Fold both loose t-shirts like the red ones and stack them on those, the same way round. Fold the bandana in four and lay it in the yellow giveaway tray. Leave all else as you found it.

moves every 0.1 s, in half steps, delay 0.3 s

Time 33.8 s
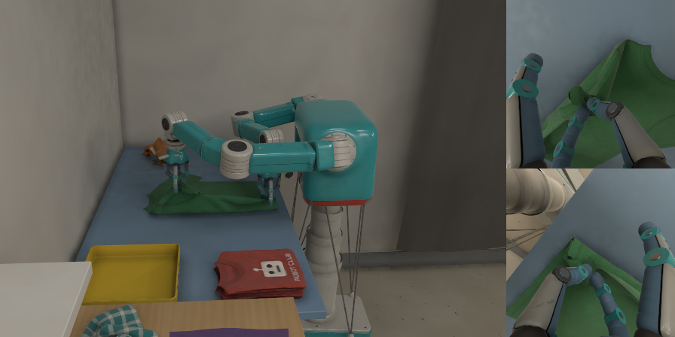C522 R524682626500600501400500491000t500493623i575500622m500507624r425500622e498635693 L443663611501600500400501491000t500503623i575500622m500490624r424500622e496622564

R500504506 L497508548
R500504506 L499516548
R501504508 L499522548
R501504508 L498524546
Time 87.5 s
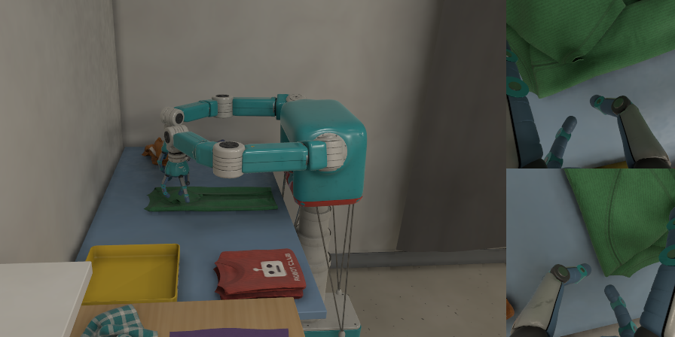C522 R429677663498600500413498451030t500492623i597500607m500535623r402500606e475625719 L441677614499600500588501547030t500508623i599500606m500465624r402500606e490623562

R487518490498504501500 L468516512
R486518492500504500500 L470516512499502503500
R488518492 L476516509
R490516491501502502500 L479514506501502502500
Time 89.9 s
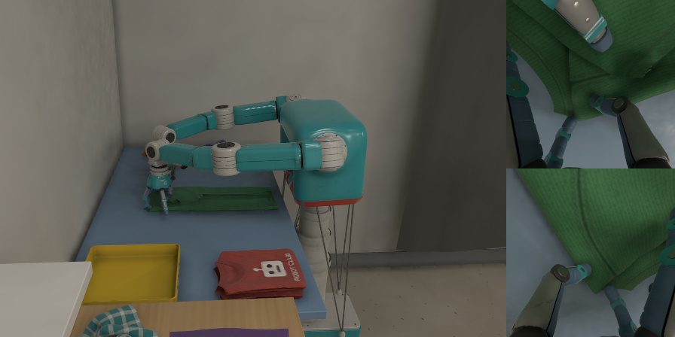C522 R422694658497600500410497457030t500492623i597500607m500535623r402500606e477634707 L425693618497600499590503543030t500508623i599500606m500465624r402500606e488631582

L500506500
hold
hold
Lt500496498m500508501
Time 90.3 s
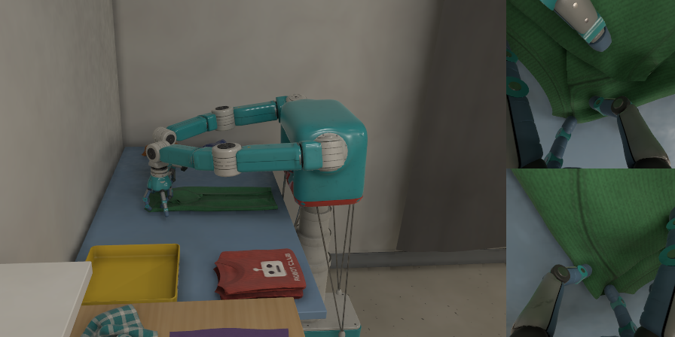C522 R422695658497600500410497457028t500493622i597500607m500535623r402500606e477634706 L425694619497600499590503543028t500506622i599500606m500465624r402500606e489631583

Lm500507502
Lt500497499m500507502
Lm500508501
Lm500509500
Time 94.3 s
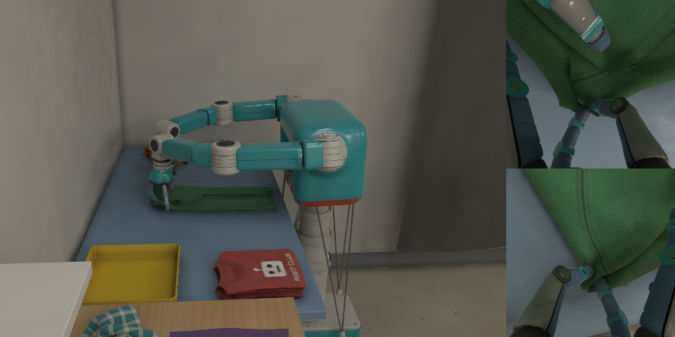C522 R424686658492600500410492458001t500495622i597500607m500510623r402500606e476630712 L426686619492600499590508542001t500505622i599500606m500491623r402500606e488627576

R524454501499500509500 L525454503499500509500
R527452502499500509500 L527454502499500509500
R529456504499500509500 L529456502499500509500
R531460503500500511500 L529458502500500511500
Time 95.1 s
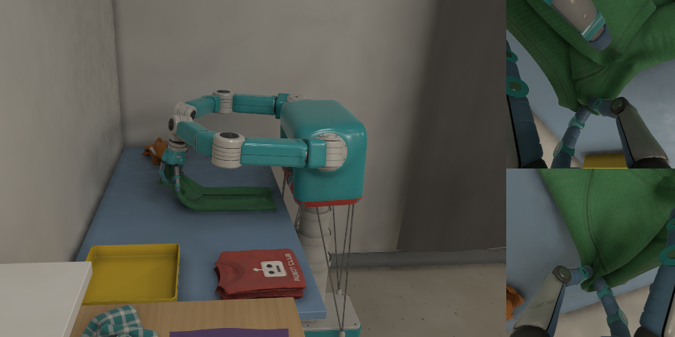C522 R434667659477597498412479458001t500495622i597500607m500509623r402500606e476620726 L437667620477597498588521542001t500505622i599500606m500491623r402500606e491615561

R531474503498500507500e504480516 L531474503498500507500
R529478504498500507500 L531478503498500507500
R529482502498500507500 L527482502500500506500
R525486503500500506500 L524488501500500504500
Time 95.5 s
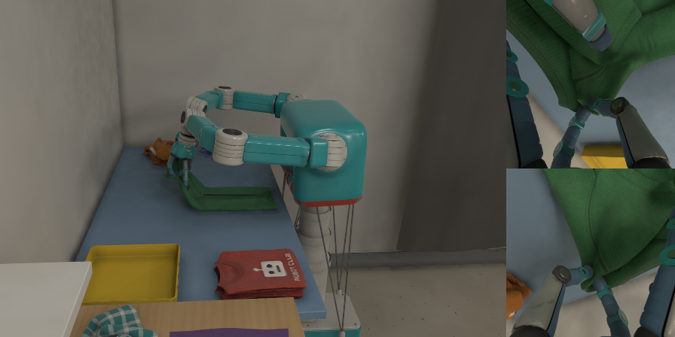C522 R440662659472596498413473458001t500495622i597500607m500509623r402500606e476618729 L442661620471596498587527542001t500505622i599500606m500491623r402500606e492612558

R515486501 L515488501500500504500
hold
L503496501
hold
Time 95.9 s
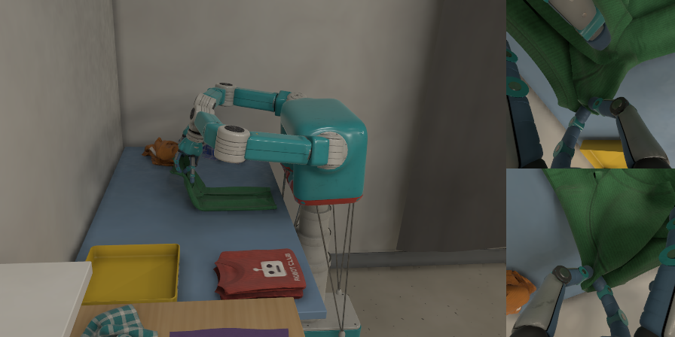C522 R445659660467594497415469458001t500495622i597500607m500509623r402500606e477615732 L448658620467595497586531542001t500505622i599500606m500491623r402500606e493608556

R503498501
hold
hold
hold
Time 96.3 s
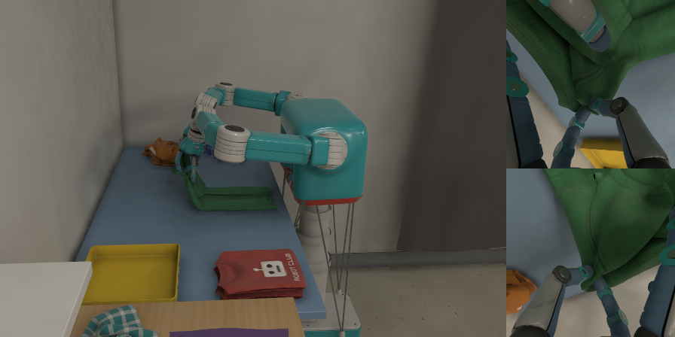C522 R445658660467594497415469458001t500495622i597500607m500509623r402500606e477614732 L448658621467594497585531542001t500505622i599500606m500491623r402500606e493608555

hold
hold
B496500500
B485500500
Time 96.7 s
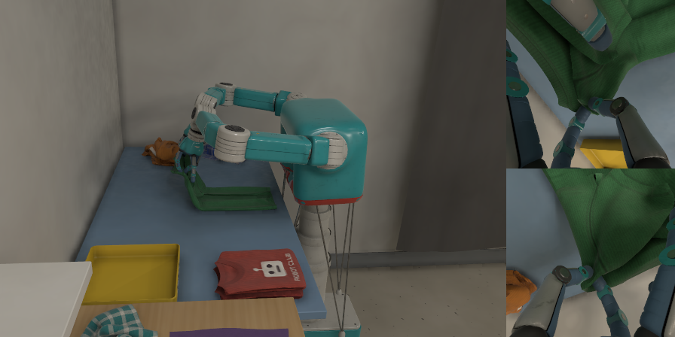C522 R445658660467594497415469458001t500495622i597500607m500509623r402500606e477614732 L448658621467594497585531542001t500505622i599500606m500491623r402500606e493608555

B471500500
B458500500
B448500500
B443500500
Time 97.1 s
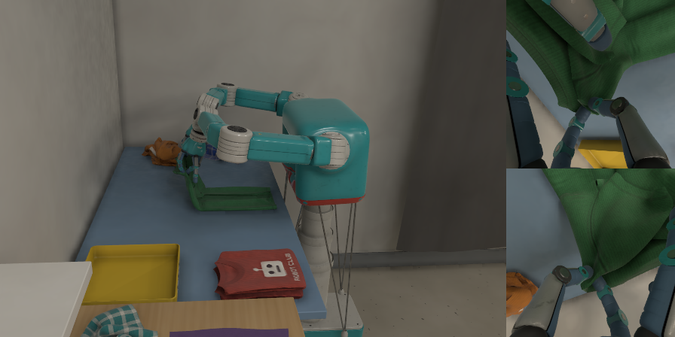C522 R451659660467595497415469458001t500495622i597500607m500509623r402500606e484614733 L454658621467594497585531542001t500505622i599500606m500491623r402500606e500608556

B442500500
B445500500
B451500500
B463500500
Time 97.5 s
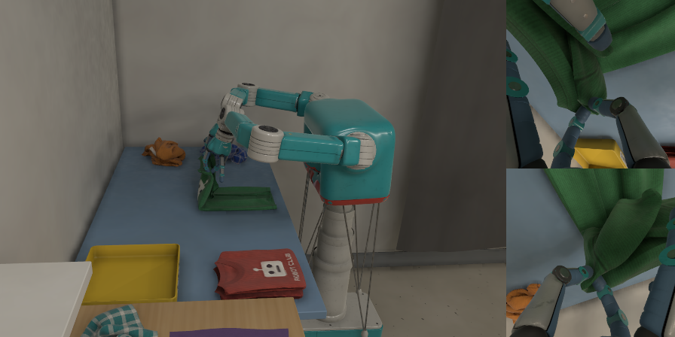C522 R476658663467594497415469458001t500495622i597500607m500509623r402500606e507614735 L478658623467594497585531542001t500505622i599500606m500491623r402500606e523608558

B477500500
hold
hold
hold
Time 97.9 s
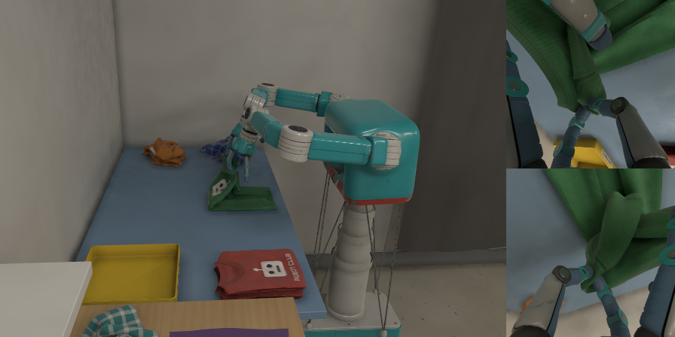C522 R492658664467594497415469458001t500495622i597500607m500509623r402500606e523614736 L495658625466594497585532542001t500505622i599500606m500491623r402500606e539608560

hold
hold
hold
B500500500
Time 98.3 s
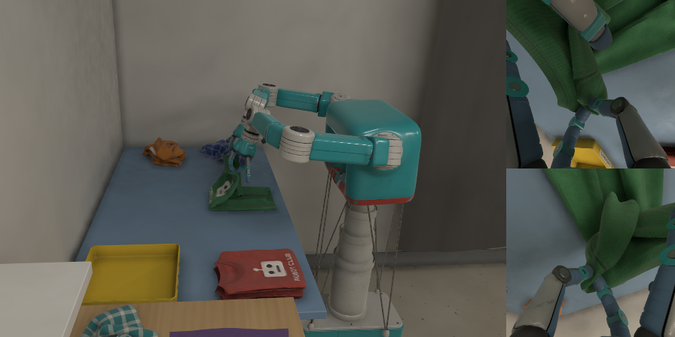C522 R492658664467594497415469458001t500495622i597500607m500509623r402500606e524614736 L495658625467594497585531542001t500505622i599500606m500491623r402500606e540608560

hold
hold
hold
hold
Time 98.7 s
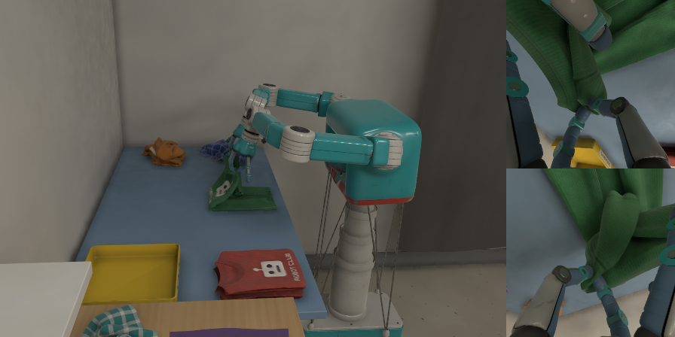C522 R492659664467594497415469458001t500495622i597500607m500509623r402500606e524614736 L495658625467594497585531542001t500505622i599500606m500491623r402500606e540608560

hold
hold
hold
hold
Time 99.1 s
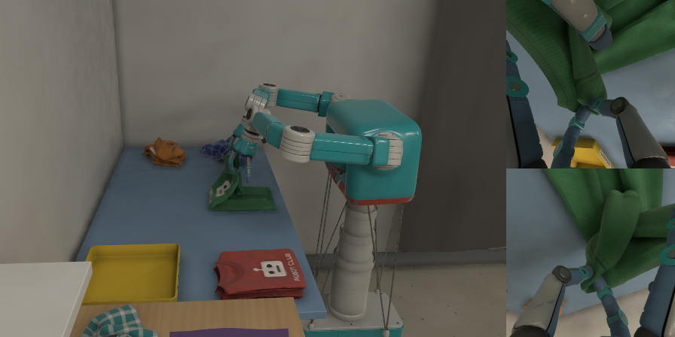C522 R492658664467594497415469458001t500495622i597500607m500509623r402500606e524614736 L495658625467594497585531542001t500505622i599500606m500491623r402500606e540608560

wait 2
R507500502500500504500 L507500502500500504500
R513504501498500507500 L513504501498500507500
R517508500499500509500 L518506502499500509500
R518510502500500511500 L518508502498500511500
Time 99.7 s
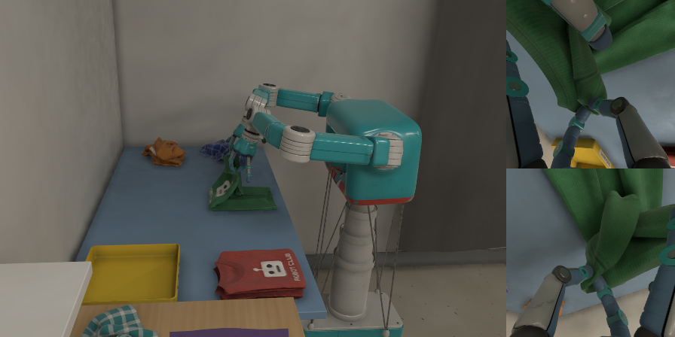C522 R492658664467594497415469458001t500495622i597500607m500509623r402500606e524614736 L495658625466594497585532542001t500505622i599500606m500491623r402500606e540608560

R518512502499500513500 L518512502499498513500
R520514503497500514500 L522514502499498513500
R524516501498500516500 L525516503499500515500
R526518501498500518500 L525518503498500518500
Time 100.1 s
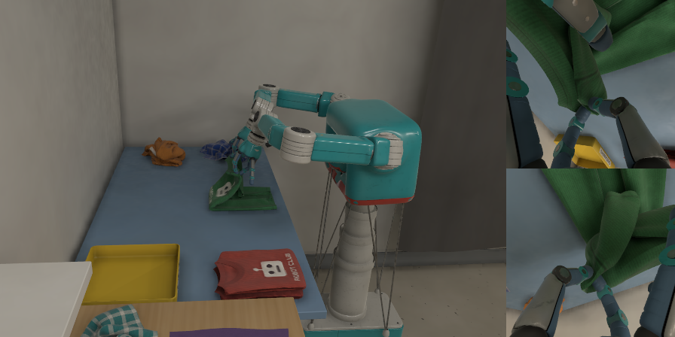C522 R495661664460591497417462458001t500495622i597500607m500509623r402500606e524615738 L498660625459591496582539541001t500505622i599500606m500491623r402500606e540608558

R526520501498500518500 L527520502498500518500
R525522503498500518500 L527522502498500518500
R525524503498500518500 L527526502496500519500
R524526501498500518500 L527526502496500519500
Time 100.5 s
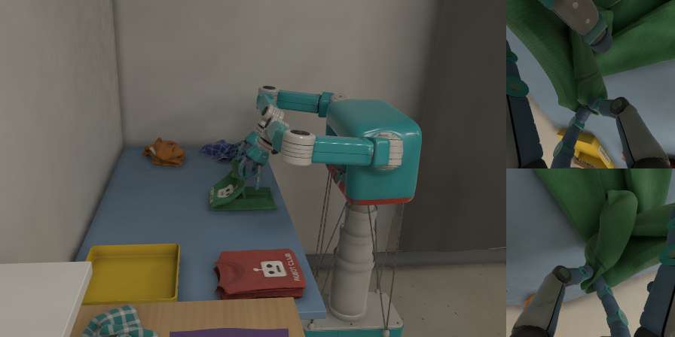C522 R500665665449586495423451459001t500495622i597500607m500509623r402500606e524618739 L502664626448586495577549542001t500505622i599500606m500491623r402500606e540610557

R524530501498500518500 L527528502498500518500
R526530501498500518500 L526530501498500518500
R524528501498500518500 L525530503498500518500
R522528502498500518500 L523530504498500518500
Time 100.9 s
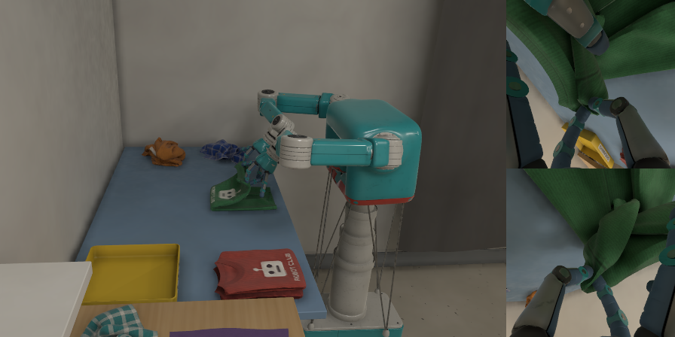C522 R505671665437578494430441459001t500495622i597500607m500509623r402500606e524622739 L508670626437578494570559541001t500505622i599500606m500491623r402500606e540614559

R520528501498500516500e499524487 L520528503498500518500
R518528502499500515500e500522483 L520526501498500516500
R518528502499500513500 L518526502499500513500e494514524
R516526502498500511500 L514524503498500511500e492500529
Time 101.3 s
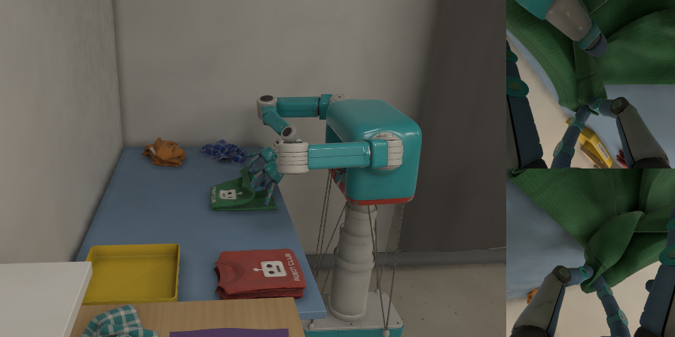C522 R509678665427568493440431460001t500495622i598500607m500509623r402500606e524629736 L513678627427567493560569540001t500505622i599500606m500491623r402500606e538621563

R511522502500500511500 L511520502498500511500e493496531
R509518501499500509500 L509518501499500509500e494498524
L506508500
R504502500
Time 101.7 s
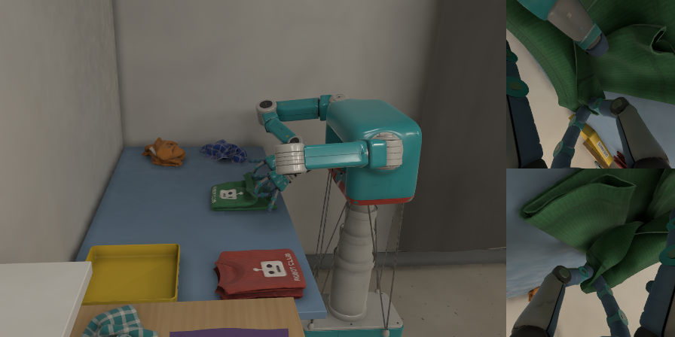C522 R512684666421561493446426461001t500495622i598500607m500509623r402500606e524633733 L515683627421561492554574539001t500505622i599500606m500491623r402500606e537623567

L502498499
R502498499
hold
hold
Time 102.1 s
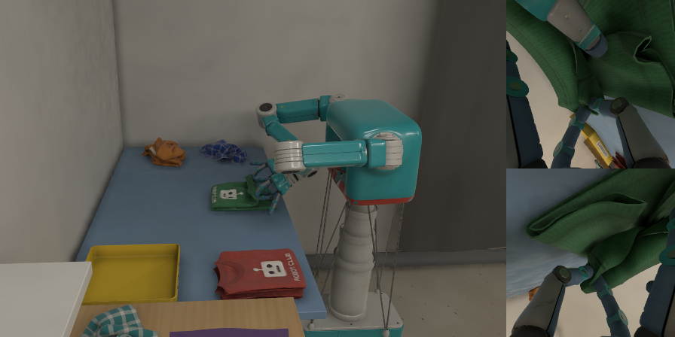C522 R513686666420559492448424461001t500495622i598500607m500509623r402500606e524636732 L516685627420559493552576539001t500505622i599500606m500491623r402500606e536623570

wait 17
Lt500505501m500493500
hold
Lm500493500
Lm500493499
Lm500493499
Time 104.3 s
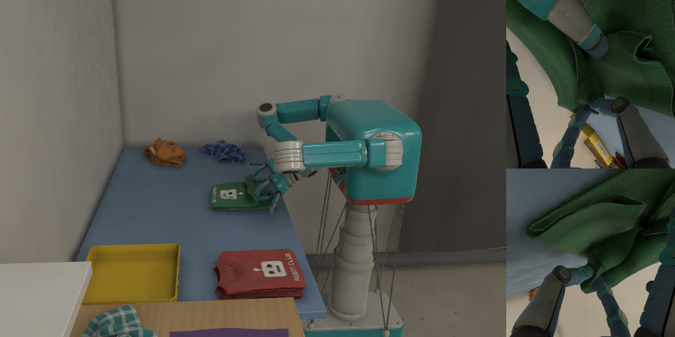C522 R513686665420559492448424461001t500495622i598500607m500509623r402500606e524636732 L516685627420559492552576539007t500509623i599500606m500488622r402500606e536623570

Lm500491500
Lm500489501
Lm500490501
hold
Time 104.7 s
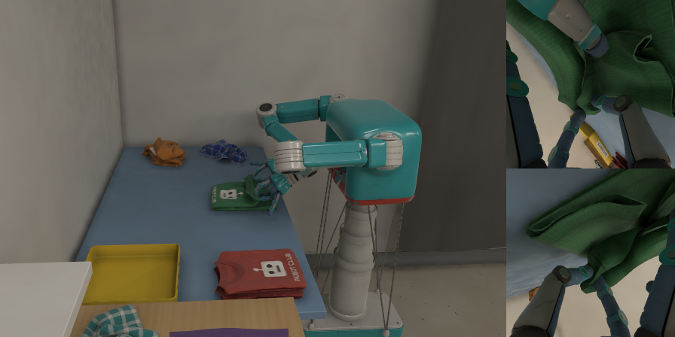C522 R513686665420559492448424461001t500495622i598500607m500509623r402500606e524636732 L516685627420559492552576539017t500510623i599500606m500480622r402500606e536623570

Lm500497501
hold
hold
hold
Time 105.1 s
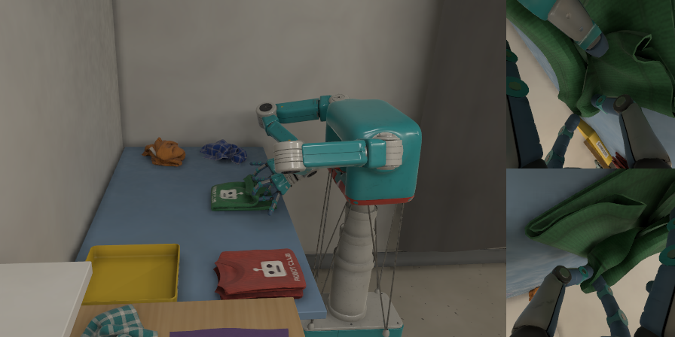C522 R513686665420559492448424461001t500495622i598500607m500509623r402500606e524636732 L516685627420559492552576539026t500510623i599500606m500471623r402500606e536623570

hold
Rt500495501m500507500
hold
Rm500507500
Rm500507499
Rm500507499
Rm500508500
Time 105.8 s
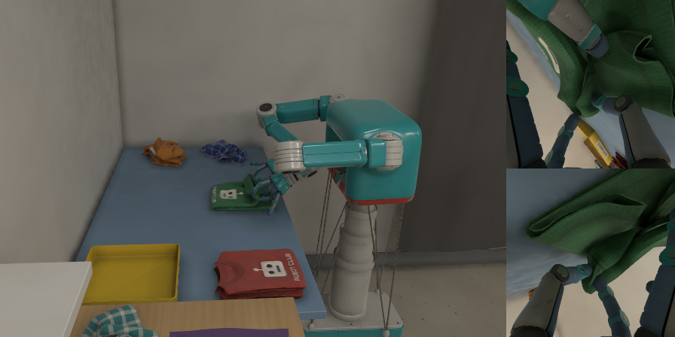C522 R513686665420559492448424461010t500491623i598500607m500514623r402500606e524636732 L516685627420559492552576539027t500510623i599500606m500470623r402500606e536623570

Rm500510501
Rm500509501
hold
hold
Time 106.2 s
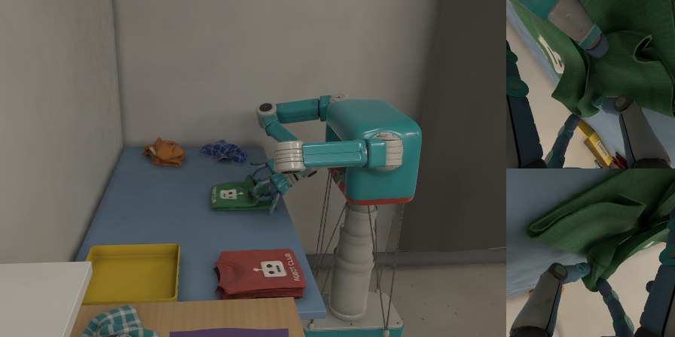C522 R513686665420559492448424461017t500490623i598500607m500520622r402500606e524636732 L516685627420559492552576539027t500510623i599500606m500470623r402500606e536623570

hold
Rm500501500
hold
hold
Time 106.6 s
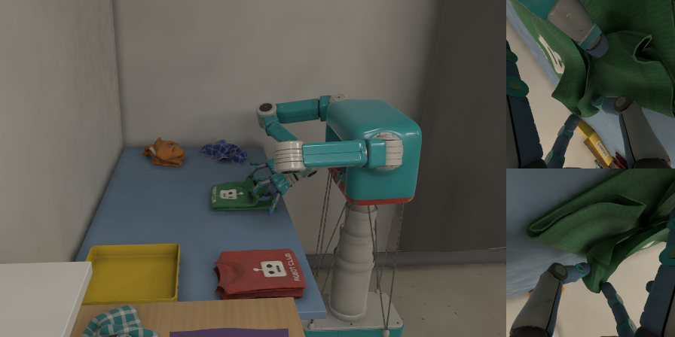C522 R513686665420559492448424461026t500490623i598500607m500529623r402500606e524636732 L516685627420559492552576539027t500510623i599500606m500470623r402500606e536623570

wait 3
R505498502 L504498500
R510498503 L509500501e497490510
R513500501501500497500 L513500501499500498500e496482512
R515500501500500496500 L516498502500500496500e497484510
R515498501502500495500 L518498502502500493500e498484507
R518498502502500493500 L518498502502500493500e498482507
